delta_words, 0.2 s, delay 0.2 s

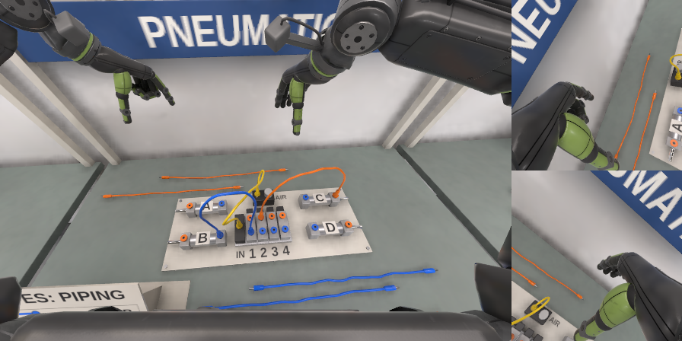R 76 231 366, -8 100 -3, -23 1 97, 96, tips 15 -13 123, 21 105 124, 4 106 125, -13 107 122, -28 105 102. L -264 231 393, -1 100 -9, -59 -7 -80, 72, tips 15 12 123, 15 -106 123, 6 -43 74, -10 -40 66, -21 -39 59. Base. Head 0 50. Camera 1442, 0 77 64, 100 0 0

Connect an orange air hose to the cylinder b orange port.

R left 1 up 1 near 2 tipaway 0t500499500i500501500m500500500r500500500l500499500 L left 1 up 1 near 2 tipaway 0 open 1t500500500i500499500m500500500r500500500l500500500 B522485557
